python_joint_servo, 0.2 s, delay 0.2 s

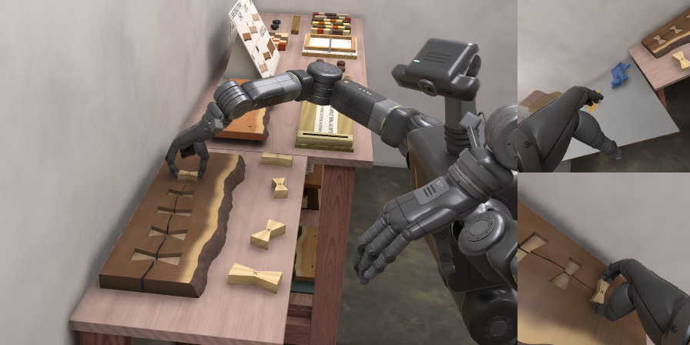R joints 117 51 -98 93 -111 71 -124, 631 -284 51, 1 -1 -100, 98 -17 1, 43, tips 15 18 124, 24 77 125, 7 77 125, -10 43 56, -22 42 51. L joints 59 112 5 105 115 -97 16, 305 447 290, 0 0 -100, -100 0 0, 96, tips 15 12 123, 21 -106 124, 4 -106 125, -13 -107 122, -28 -104 102. Torso joints 146. Base. Camera 548 1131 779, -6 -89 -46, -100 5 3
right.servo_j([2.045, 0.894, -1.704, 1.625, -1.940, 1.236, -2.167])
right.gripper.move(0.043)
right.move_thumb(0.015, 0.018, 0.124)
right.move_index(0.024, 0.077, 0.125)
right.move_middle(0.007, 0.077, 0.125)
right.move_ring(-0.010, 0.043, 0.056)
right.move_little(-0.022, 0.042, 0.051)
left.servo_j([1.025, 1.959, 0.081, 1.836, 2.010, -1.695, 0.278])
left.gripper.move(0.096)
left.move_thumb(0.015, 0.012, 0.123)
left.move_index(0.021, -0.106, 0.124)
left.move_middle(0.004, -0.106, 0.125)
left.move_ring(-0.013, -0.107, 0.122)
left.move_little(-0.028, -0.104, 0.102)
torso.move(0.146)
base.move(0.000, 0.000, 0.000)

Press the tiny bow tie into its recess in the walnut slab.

right.servo_j([2.043, 0.894, -1.706, 1.627, -1.935, 1.241, -2.168])
right.gripper.move(0.029)
right.move_thumb(0.020, 0.062, 0.107)
right.move_index(0.022, 0.053, 0.119)
right.move_middle(0.005, 0.054, 0.117)
right.move_little(-0.021, 0.042, 0.051)
left.servo_j([1.020, 1.962, 0.087, 1.832, 2.013, -1.694, 0.276])
torso.move(0.145)
